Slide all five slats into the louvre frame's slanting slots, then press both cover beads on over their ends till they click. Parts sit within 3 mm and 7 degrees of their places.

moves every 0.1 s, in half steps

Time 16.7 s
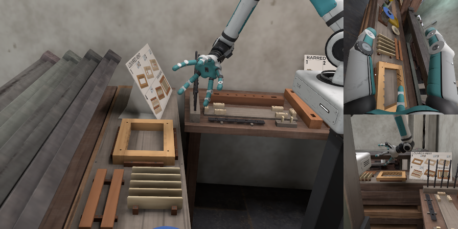C524 R523581508453534419415506552158t500410647i585472647m553573647r447573647l415472647e590473522

R503498499
Ri502499499l498499499
Ri510497495l490497495
Ri519494489l481494489
Ri518494489l482494489
Ri516495489l484495489
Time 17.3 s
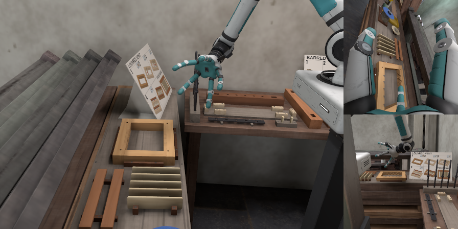C524 R523581508453534419415506552158t500410647i603467637m553573647r447573647l397467637e590473522

Ri512496490l488496490
Ri507498494l493498494
Ri505499496l495499496
hold
R498498495502498492500t500504500m498497500r502497500
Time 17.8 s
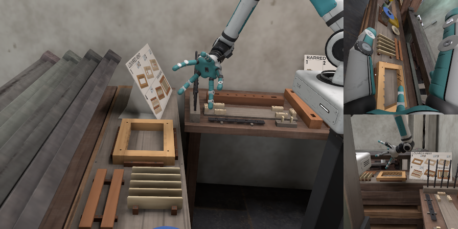C524 R523581508453534418415507552158t500410647i613464629m553573647r447573647l387464629e590473522

R492496485502494477500t500507500m496494500r504494500
R485494472506492461500t500510500m494492500r506492500
R478492463509490449500t500510500m494492500r506492500
R476492459515492443500t500509500m494491500r506491500
R473492455519496443500t500507500m494491500r506491500
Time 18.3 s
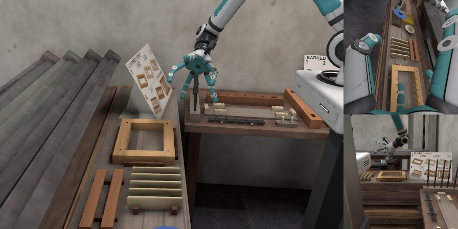C524 R518581501475553419419535547137t500423647i613464629m545562647r455562647l387464629e587469513

R474492454526500446500t500505500m494491500r506491500
R474492454532504449500t500505500m493491500r507491500
R472490453535510455500t500506500m493491500r507491500
R473492451540514459500t500507500m493491500r507491500
R474492449543518467500t500508500m493491500r507491500
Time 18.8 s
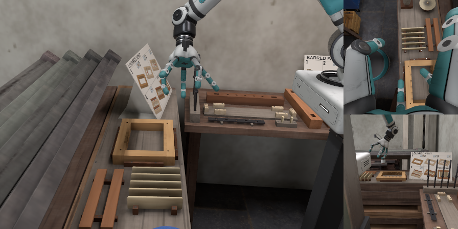C524 R511580487504582443446550568106t500434647i613464629m534547647r466547647l387464629e585466498

R473494447545522475500t500508500m493491500r507491500
R474494445545526484500t500509500m493491500r507491500
R472492444546528493500t500509500m493490500r507490500
R472492444543532503500t500508500m493490500r507490500
R472492444539534512500t500509500m493490500r507490500
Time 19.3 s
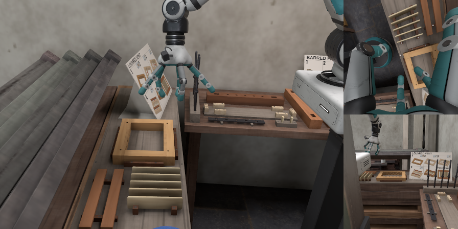C524 R502579473501598479471520593075t500447647i613464629m524534647r476534647l387464629e587462484

R475494443531536522500t500510500m493490500r507490500
R474494445525536530500t500511500m493490500r507490500
R476494448515532532500t500511499m493490499r507490499
R480496459507526530500t500511499m493490499r507490499
R488496474500516522500t500511500m493490500r507490500
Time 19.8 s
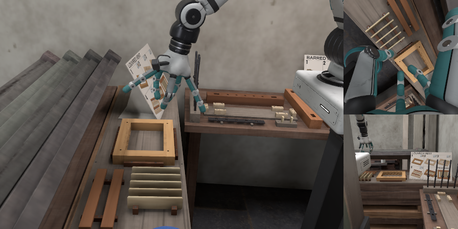C524 R495578461475597499495500600045t500461646i613464629m515521647r485521647l387464629e593459474

R496498489499506511500t500512500m497496500r503496500
Rt500511500m497496500r503496500
Rt500511500m498497500r502497500
R503498504t500511500
Rt500505497i499500501m496495497r504495497l501500501
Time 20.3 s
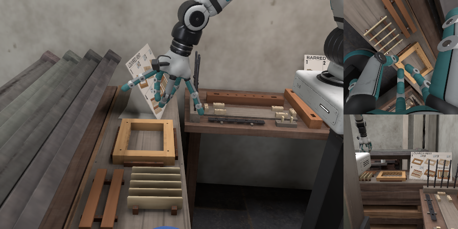C524 R494578460471596500497500600021t500480647i613464629m510514647r490514647l387464629e594458473

Rt500514492i495501505m491487492r509487492l505501505
R505496504t500502501i500499500m500501500r500501500l500499500
Rt500503500i499500501m498498499r502498499l501500501
R505496504t500507496i498501501m495495496r505495496l502501501
Rt500498502i501500499m502504502r498504502l499500499
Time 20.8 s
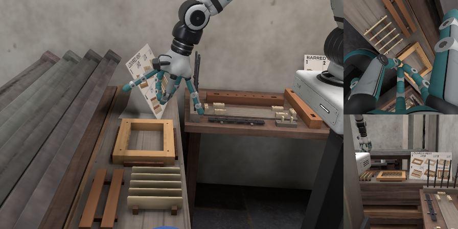C524 R495578460471596500497500600004t500490642i610464632m506507643r494507643l390464632e595458474

hold
Rt500493505
R501504503
R501514503e498516499
R501526503e500532500
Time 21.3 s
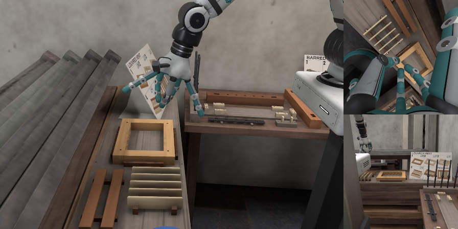C524 R494580460471596500497500600018t500483647i612464630m509514646r490514646l388464630e594459474

R504538502e500542500
R504546502e496544498
R504552502e494546499
R501546503e496544500
R501540503e498542499
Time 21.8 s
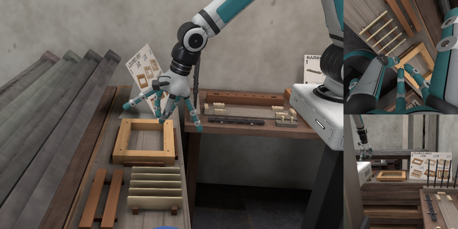C524 R494593460471596500497500600018t500483647i612464630m510514647r490514647l388464630e594471473

R501538503e500540500
R504536502e500540500
R504536502e500540500
R502538501e500540500
R501538503e498542499
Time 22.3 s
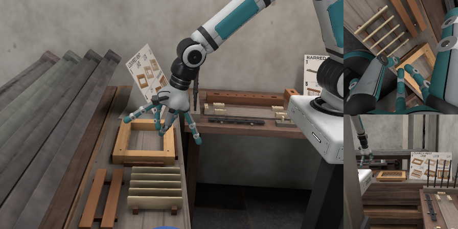C524 R495603460471596500497500600018t500483647i612464630m510514647r490514647l388464630e594482473

R501536503e500542500
R501538503e500542500
R504540502e500542500
R504538502e500542500
R502532501e504540500
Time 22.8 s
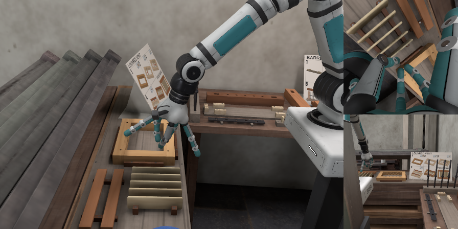C524 R495613460471596500497500600018t500483647i612464630m510514647r490514647l388464630e594493474

R501520503e504532500
R501508503e504516502
hold
hold
R502524501
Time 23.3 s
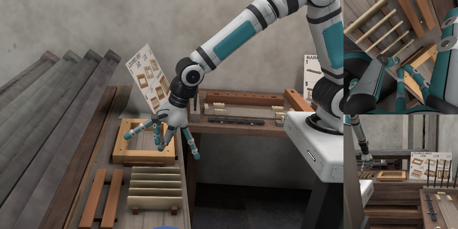C524 R494616460471596500497500600018t500483647i612464630m510514647r490514647l388464630e595497474

R500548500
R498564499
R498566499499502502500
R499562502
R497552501
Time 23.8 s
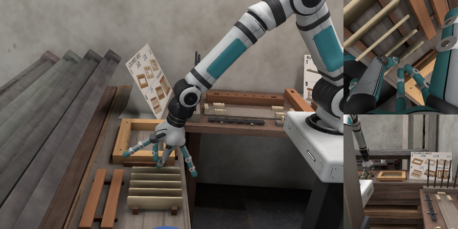C524 R494633460471596500498500600018t500483647i612464630m510514647r490514647l388464630e586502472

R495540502
R495528502
R497514501
hold
hold
hold
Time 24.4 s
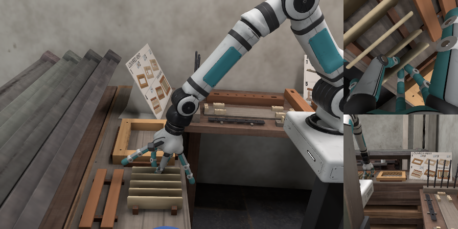C524 R492639459470596500498500600018t500483647i612464630m510514647r490514647l388464630e581506471

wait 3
R499498502
hold
R502500501
hold
Rt500502500m499499500r501499500
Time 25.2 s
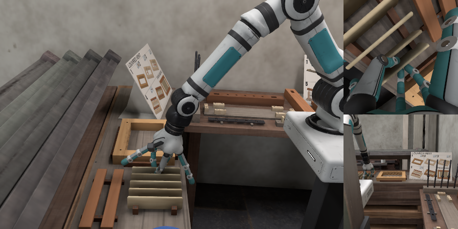C524 R492639459470596500498500600018t500483647i612464630m510514647r490514647l388464630e581506471

Rt500505500m497496500r503496500
Rt500505500
Rt500505500m497495500r503496500
Rt500505500m497495500r503495500
Rt500505500m497495500r503495500
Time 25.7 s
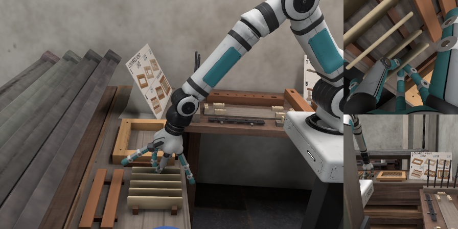C524 R492639459470596500498500600008t500489647i612464630m507510647r493510647l388464630e581506471

Rt500503498m498498498r502498498
Rt500507495i497501502m495494495r504494495l503501502
Rt500512491i494502505m493491492r507491492l506502505
Rt500513491i494502505m492490492r508490492l506502505
R501494503t500513492i494502505l506502505
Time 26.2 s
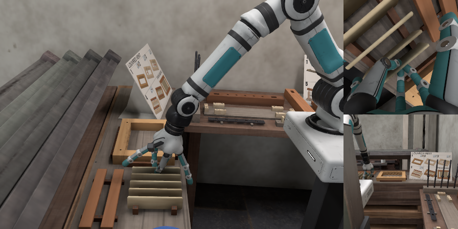C524 R492639459470596500498500600005t500490646i607465634m506508646r494508646l393465634e581506471

R501480503i494502505l506502505
R501462503498500499500i494502504l506502504
R501442507494500499500i494502504l506502504
R499434515489500499500i494502504l506502504
R493452537481500497500i493502504l507502504
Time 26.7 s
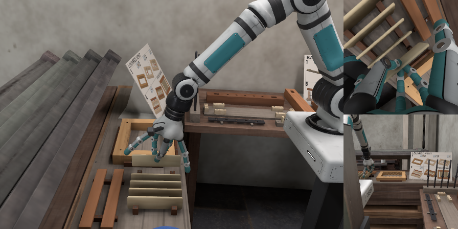C524 R492628461471596496498504600004t500490646i599468639m506508646r494508646l401468639e587501474

R486478560475498497500i493502504l507502504
R481496580470498497500i493502504r507491494l507502504
R479500588466498497500i494502503l506502503
R478500594463498498500
R478500596462500499500
